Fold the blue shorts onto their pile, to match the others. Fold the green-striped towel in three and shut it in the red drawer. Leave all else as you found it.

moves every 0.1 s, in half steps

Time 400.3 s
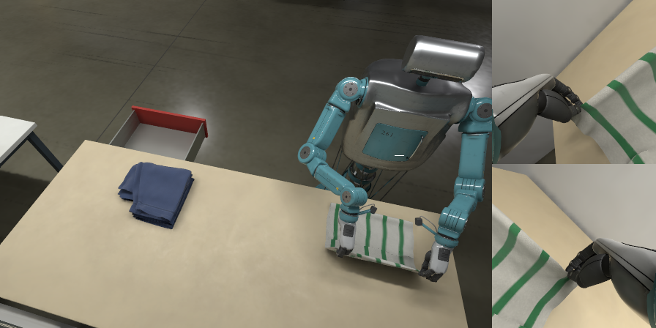C552 R586750350498600493476492403000t514547621i522554625m504555625e566726441 L655750330498600493524508597000t517451621i524444626m503448624e715727401

R509474537496500501500 L509476537496500501500t502479488
R510476541494500502500 L510476541494500502500
R509478544494500502500 L511478543494500500500
R511480545496500501500 L514482546496500499500
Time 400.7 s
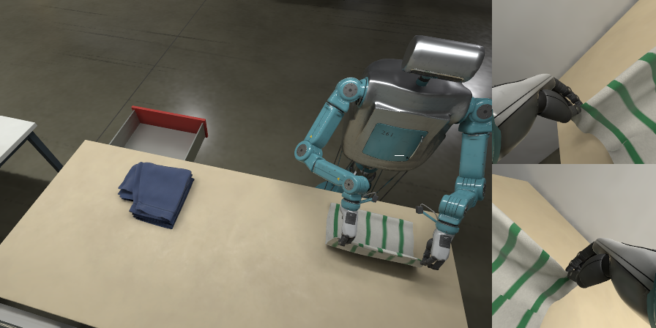C552 R588746358497599489476488404000t514547621i522554625m504555625e563728446 L657746339497599488524512596000t517451621i524444626m503448624e720730404

R510486547496500501500 L512488547496500501500
R510494547494500500500 L512494547496500501500
R512502547e485512535 L515502548496500501500
R512510547496500501500 L515510548496500501500
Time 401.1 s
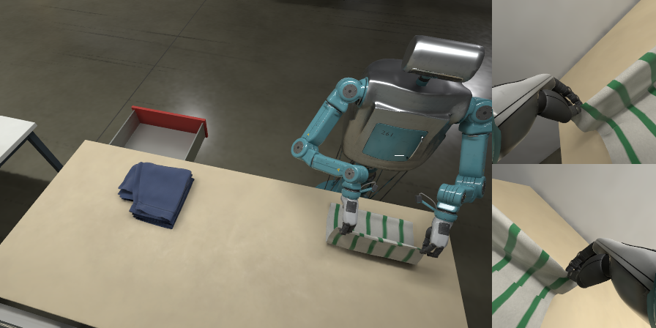C552 R590745368497599485476485404000t514547621i522554625m504555625e560731453 L660745348496599485524515596000t517451621i524444626m503448623e724734409

R512518547496500501500 L514518546496500499500e530516530
R511522545496500501500 L513522544496500499500e530516530
R511524543496500501500 L513524542496498501500e528516532
R512526540496500501500 L512526540496500501500
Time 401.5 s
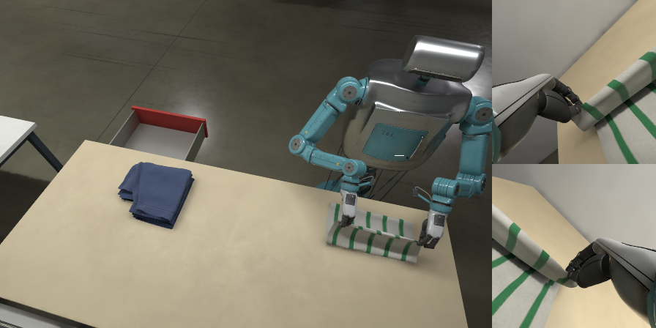C552 R592749376495598482476482405000t514547621i522554625m504555625e559734461 L662749356496598482524518595000t517451621i524444626m503448623e730737416

R511528537 L511528537496500501500
R508530535498500501500 L510532535
R507532533498500501500 L509532533498500501500
R509532531498500501500 L509530533
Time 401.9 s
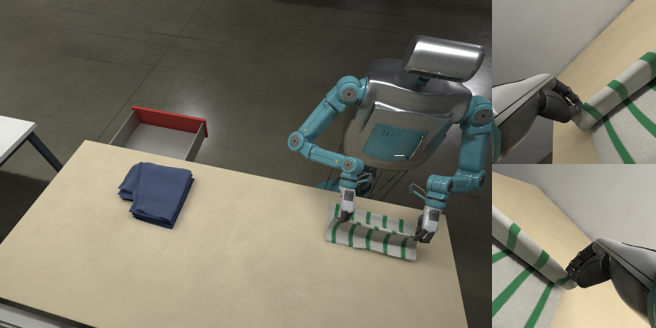C552 R595756384495598480477480405000t514547621i522554625m504555625e558737469 L664756364495598480524521595000t517451621i524444626m503448623e735740423

R508530529 L509530531
R508530529 L510530528
R507528527 L509530525
R507528525 L509528525
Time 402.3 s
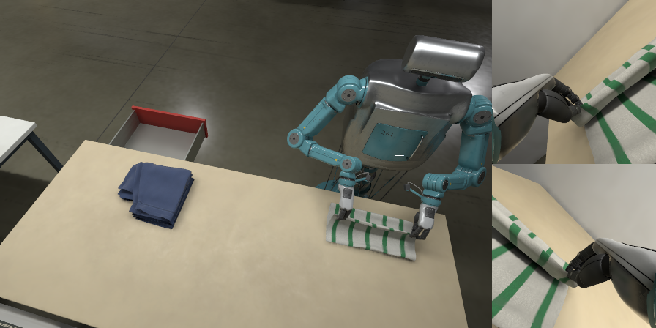C552 R596761389495598480476479405000t514547621i522554625m504555625e559738476 L666762370495598480524521595000t517451621i524444626m503448623e739742429

R506526523 L508526523
R505524521 L505524521
R505522520 L505522521
R505522520e494498519 L505522520
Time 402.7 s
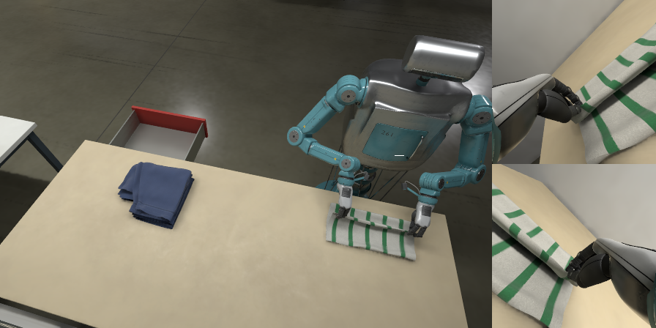C552 R598766394495598480476479405000t514547621i522554625m504555625e559739481 L667767374495598480524520595000t517451621i524444626m503448623e741743434

R504520518 L506520517
R503518516 L505518515
R502516512 L504514511
L502508506
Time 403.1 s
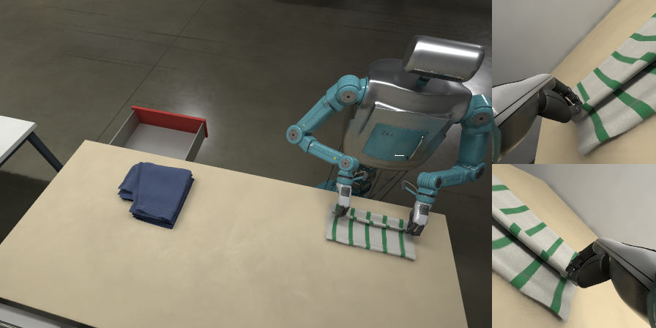C552 R598770396495598480477479405000t514547621i522554625m504555625e559739484 L668770377495598480524521595000t517451621i524444626m503448623e743743437

hold
R498500501
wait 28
L501500502502500499500
R499500503502500499500t504517491i498484492m500493496 L501500504504500499500t502484492i496517492m501504498
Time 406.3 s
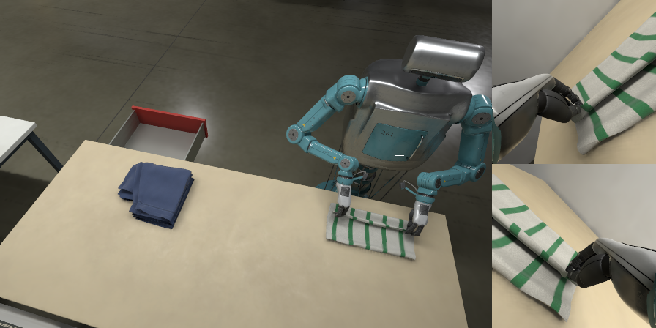C552 R598770397495598480477480405000t514547621i522554625m504555625e559739485 L668770377495598481524520595000t517451621i524444626m503448623e743743437

R500500506504500499500t503500499i499497498m500502499 L502498506504500499500t500501499i497505497m501495500
R501500508506500498500t502484502i500510500m500510500 L503498508504500499500t499518503i498493499m501487502
R501500510508500499500t502480503i500512500m500511501 L503500509506500498500t499522503i499491499m500485502
R503498509508500499500t502480503i500512500m500509501 L504500511510500499500t499523503i500491500m500488501
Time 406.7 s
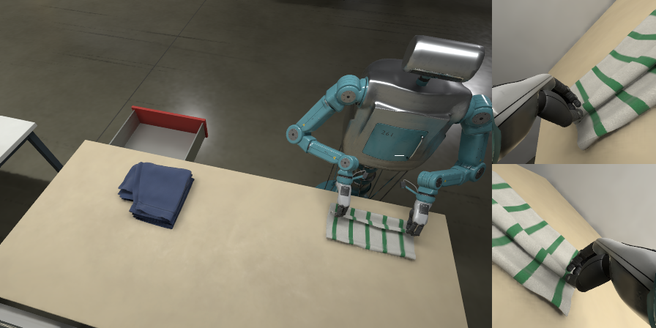C552 R598770398496599484476484404012t515535623i521562625m504563625e558739484 L668770379496599484524517596012t515464623i521438625m504437625e743743437

R506498511509500497500t500491501i500506500 L502498512510500499500t500510501i500495500m500496500
R505498513509500497500i500501500m500501500 L503498514509500497500t500502500i500499500e499498492
R503498516509500497500t500501500 L503498516509500497500
R504498518509500497500 L504498518509500497500t500499500
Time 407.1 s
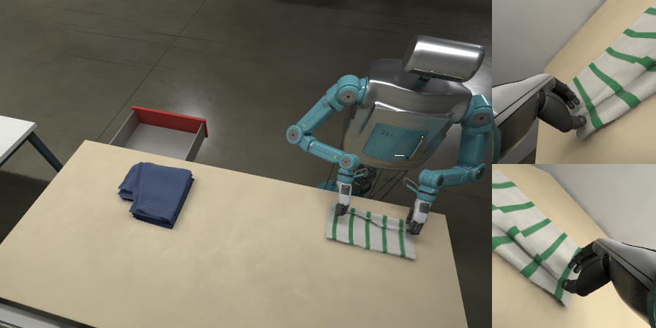C552 R599770401498600491476490403026t515526624i521567625m504567625e558739484 L669770382498600491525509596026t515474624i521433625m504433625e742743436

R507498519509500497500 L504498518510500499500
R505498520510500499500t500497500i500504500m500503500 L505498520510500499500t500504500i500496500m500496500
R505498521510500499500t500491500i500509500m500509500 L505498521509500497500t500509500i500490500m500491500
R505494521508500499500t500487500i500513500m500513500 L505496521508500497500t500512500i500487500m500488500
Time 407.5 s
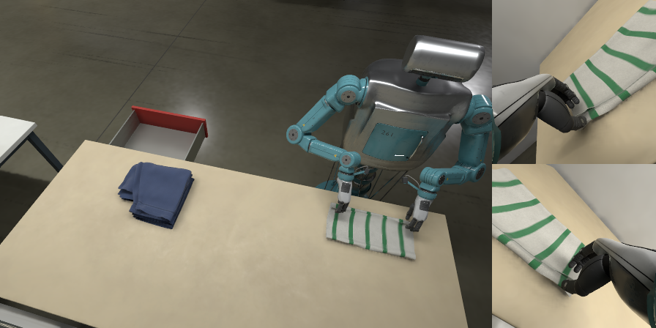C552 R600769406499600498476497403032t515523624i521571625m504571625e558739484 L670769386500600498525502597033t515477624i521429625m504429625e742743437

R505490520506500498500 L505490521m500491500
R504484518 L505482520
R505476513 L503476514
R503470509 L503470508
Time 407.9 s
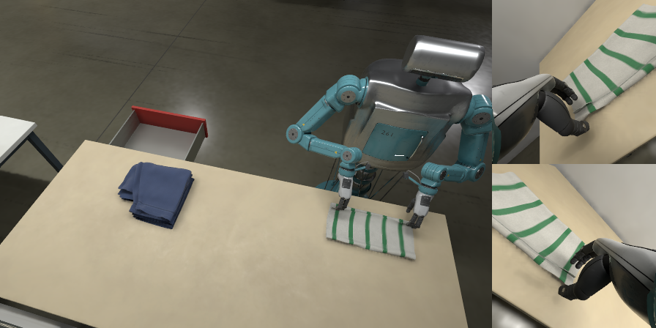C552 R601766410500600500476500403052t515514624i521580625m504581625e558739484 L671766390500600499525501597051t515486624i521420625m504420625e742743437

R501464502 L501464502
R499462498 L499462498502500499500
R499474496 L497474497
hold
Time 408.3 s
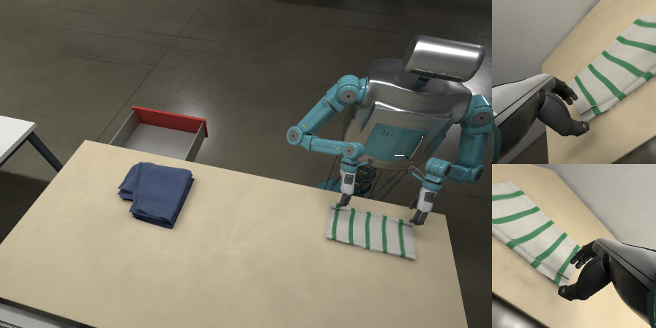C552 R601759410500600500476500403052t515513624i521580625m504581625e559739481 L671759390500600500525500597051t515486624i521420625m504420625e740743434

hold
hold
R504506494 L495504498
R509510488 L487510494
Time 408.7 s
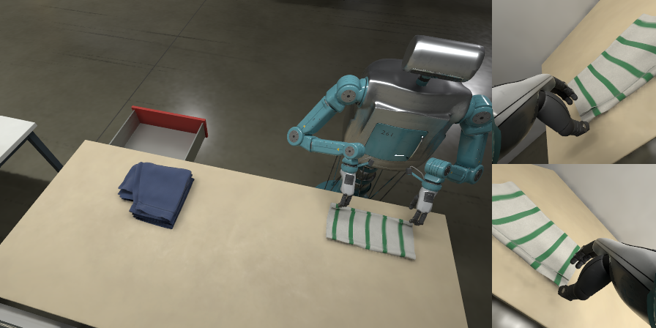C552 R602759409500600500476500403052t515513624i521580625m504581625e559739481 L671759390500600500525500597051t515486624i521420625m504420625e739743434

R510514486 L480514492
R511518483 L478516493
R511522483 L478520493
R509524484 L481524494
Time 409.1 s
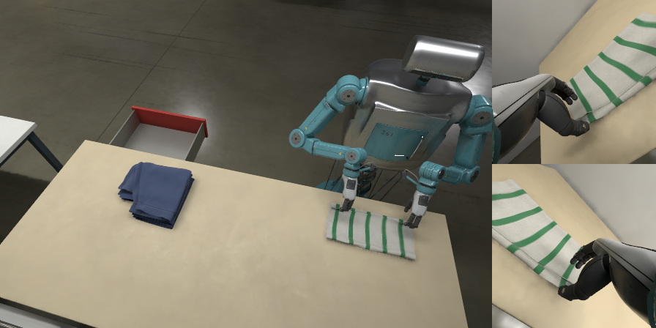C552 R604764406500600500476500403052t515513624i521580625m504581625e562740479 L666763388501600500525500597051t515486624i521420625m504420625e736744434

R509524488e503502497 L485526495
R506526492 L490528497
R503528497 L495528498e508500504
R500528500 L498528501e510500505
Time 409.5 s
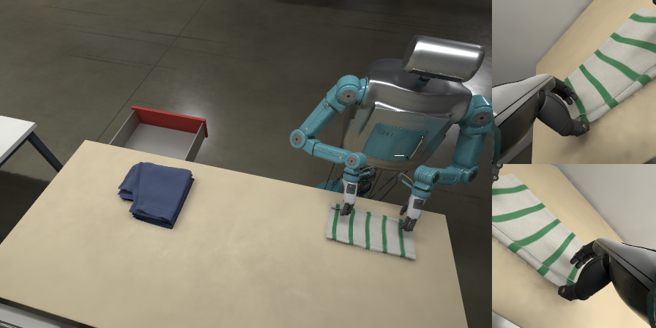C552 R605769404500600500476500403052t515513624i521580625m504581625e562741479 L664769388501600500525500597051t515486624i521420625m504420625e735745435

R500528500 L500528500e509500507
R500526500 L500526500
R500522500 L500522500
R500518500 L500520500
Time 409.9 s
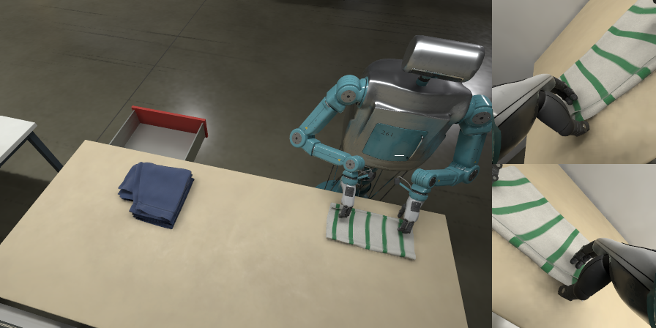C552 R605774404500600500476500403052t515513624i521580625m504581625e563741481 L664774388500600500525500597051t515486624i521420625m504420625e736745436

R500516500 L500516500
R500512500t500502500i500498500m500498500 L500512500t500498500i500502500m500502500
R501508504t500506500i500497500 L501508502t500495500m500501500
Rt500503500i500498500 L501508504t500497500
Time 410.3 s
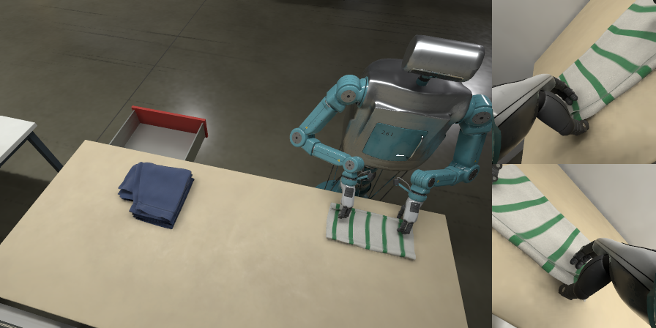C552 R605775404500600499476499403048t515516624i521579625m504579625e563741482 L664775387500600499525501597047t515483624i521421625m504421625e737745437

R502508506t500504500i500497500 L502508506t500496500i500502500
R501508508t501514498i499490499m500495500 L503508508t501486498i500509500m500505500
R501508508t502526494i499482497m501490498 L503508508t502475495i500517498m500509499
R500508506t502530491i499479496m501488498 Lt503470491i500522496m500512498
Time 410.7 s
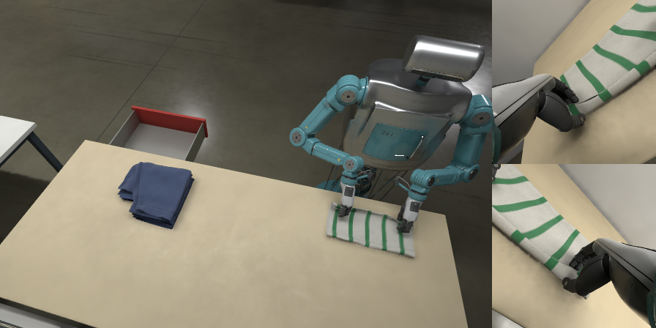C552 R605776405500600499476499403019t517535621i520567623m504572623e563741483 L664776388500600499525501597021t517466621i521431624m504428624e737745438

R502506506t502522492i500483496m500489498 L502506506t502478492i500519495m500511498
R502504506t500510497i500490498m500492499 L502506506t500489496i500511497m500508499
Rt500500502i500496500m500496501 L502504506t499499501i500504500
R500504506t499497503i500498501 L502504506t498503503i500502501m500503501
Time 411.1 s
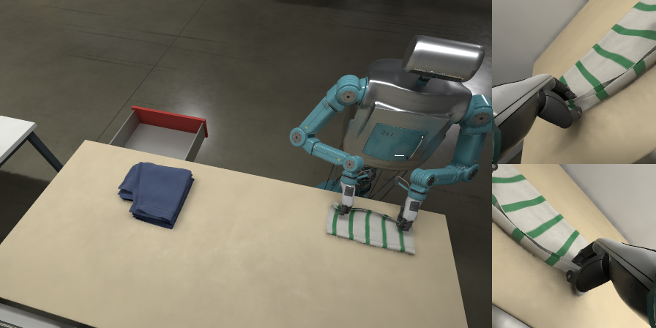C552 R606776405500600499476499403002t517544619i521560623m504563622e563741483 L664776389500600499525501597004t518456619i521440623m504435623e737745438

R500504506t499495503i500499501 Lt498504503i500501501
R500504506t499495502m500500501 L504506505t499504502i500500501m500502501
Rt499495502i500501501 L502506506t499503502i500499501
R500506506t499490503i501504502m500501502 L502506506t500501501i500500501m500502501
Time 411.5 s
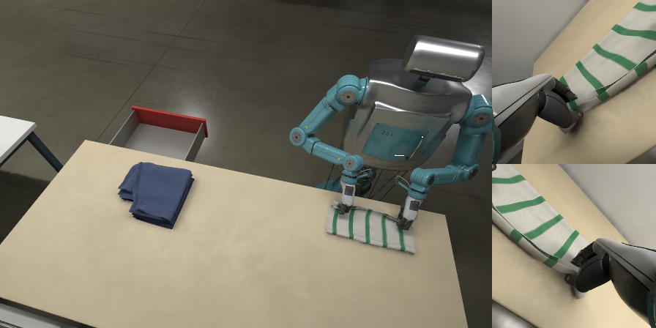C552 R606776406500600499476499403008t516538622i521559624m504563624e563741484 L664776390500600499525501597009t516462623i521441624m504436624e738745438

R500506506m500500502 L502506506m500502500
R500506506t500497501i500502501 L503508508t500497499i500502500m500503500
R500508506t500503499i500500501 Lt501491497i500505498m500505499
R501508508t501513496i500494498m500497499 L504508505t501488496i499507498m500506499
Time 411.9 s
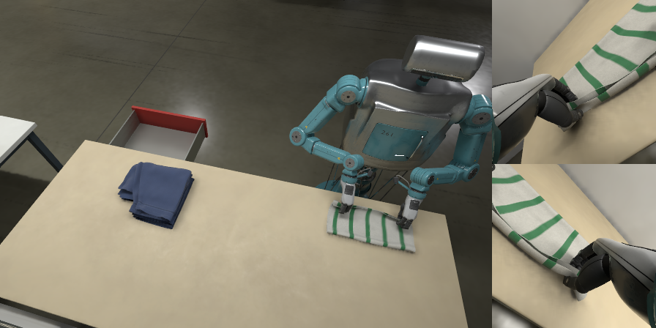C552 R606775407500600499476499403013t515534623i521560625m505563625e563741484 L665776390500600499525501597004t516460622i521443623m504439624e738745439

Rt502523492i499487495m500494497 L504506505t502480491i499513495m500509497
R500508506t503527488i499483492m500491496 L502506506t502477489i499514494m500509497
Li499515494m501509497
Ri500485494 Lt503477489m501509497
R499506503t503521490m500494498 L503508503t503476488i500516493
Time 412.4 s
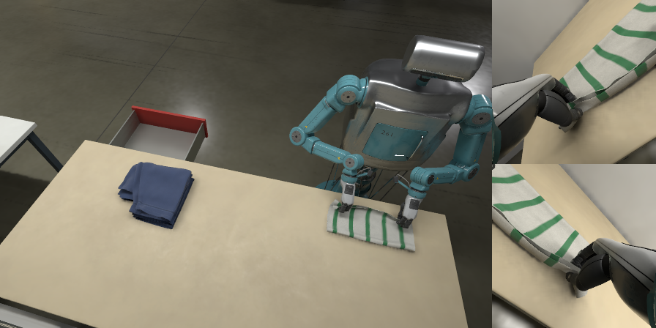C552 R606776407500600499476499403000t516543621i521557624m504559623e563741485 L665775391500600499525501597001t516459622i520443624m504441624e738745439

Rt503522490i499484494m500493498 Lm500509497
Rt502522489i498483493 Li500517493
Rt502523489m500493497 Lt502475488
Rm500492497 Lm500509496
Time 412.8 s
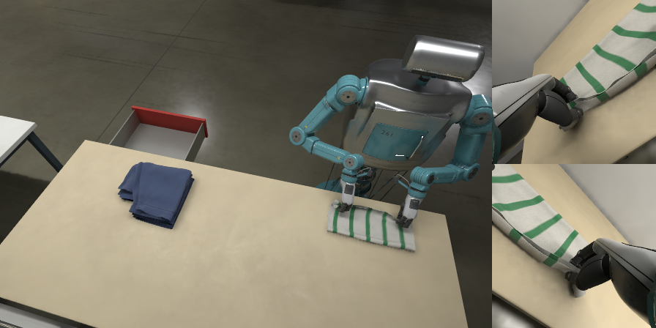C552 R606775408500600499476499403000t517543622i523556624m504558624e563741485 L665775391500600499525501597001t517459622i523444624m504442624e738745439

R501506502i497483492 Lm500509496
R501502502t502524488 L503504501i497517492
R501498502i497482492m501493497 L501500502t502474487
R500492500t502524488 L502492499m501509497
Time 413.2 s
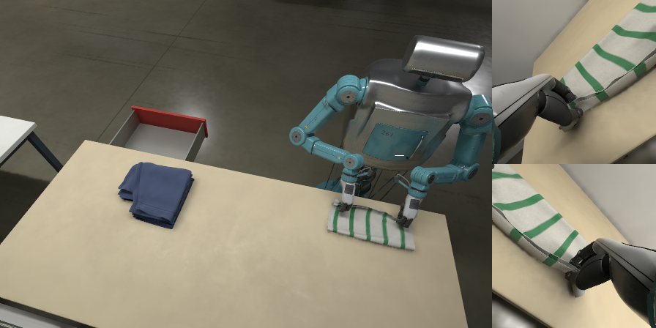C552 R606775408500600500476500403000t518543622i523556624m504557624e563741485 L665775391500600500525500597000t516458622i520444624m504443624e738745439

R499484498 L501486497m501508497
R499478496m501494498 L501478496i500518492
R498474494t502523489 L498472494
R497470492 L497470492m501508496
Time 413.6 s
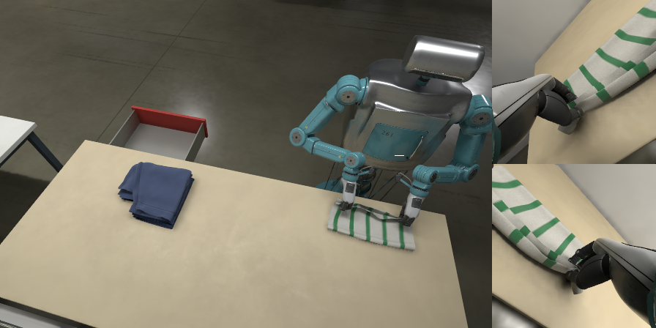C552 R606771407500600500476500403000t517545621i526555624m505555623e563741483 L665771391500600500525500597000t517458622i522444624m504444624e737745438

R499470490m500494497 L497470491
R499470490t502523488i493482492m500493497 L497472491
R497474491i493481492 L497476492
R498484494 L500484494
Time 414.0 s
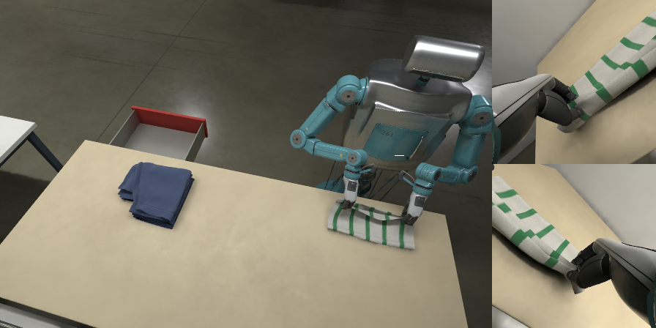C552 R605765405500600500476500403000t515546622i520558625m504555623e563741479 L664765389500600500525500597000t517459623i522444624m505444624e734745435

Rt504523488i500478491 L499494498
hold
Rt503524487i497478490m500493496
hold
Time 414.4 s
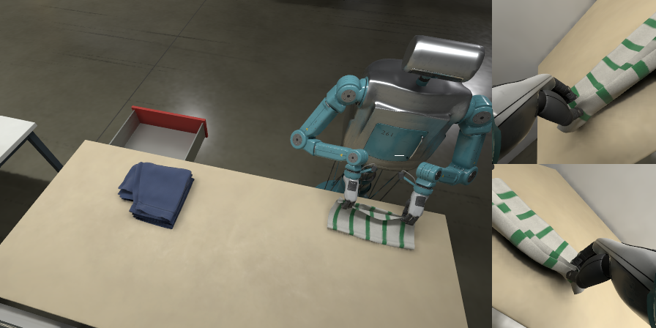C552 R605764405500600500476500403000t516545622i521557626m504554624e563741478 L664764389500600500525500597000t517459623i522444624m505444624e734745434

hold
Rt503525487m501493497
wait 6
R498492494498500501500 L500492494498500501500
R496482489496500501500e495496485 L498482488496500501500e499496484
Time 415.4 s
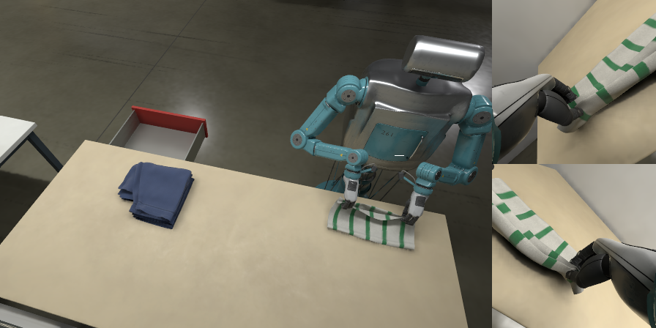C552 R605764405500600500476500403000t517545622i523557626m505554624e563741478 L664764388500600500525500597000t517459623i522444624m505444624e734745434

R497474484494500502500e495496480 L495474485494500502500
R496472482494500502500e497496480 L495472485494500502500
R495468480494500500500 L496466482494500502500
R495464479494500500500 L495464480492500501500
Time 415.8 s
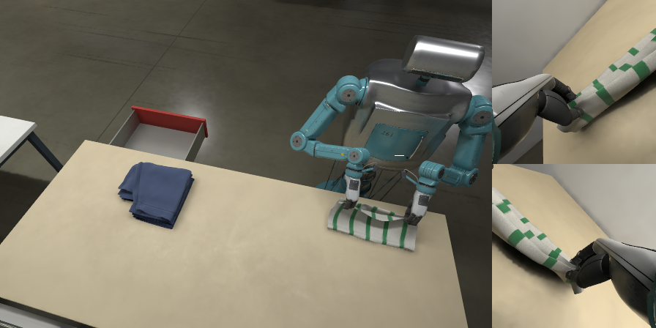C552 R604758401499600495476495403000t517545622i523557626m505554624e562740474 L663758385499600496524505597000t517458623i523444624m505444624e732744430

R494460477492500503500 L494462477492500501500
R493460475491500503500 L494460477492500503500
R495458472491500503500 L495458474491500503500
R495458472490500501500 L493458475490500501500
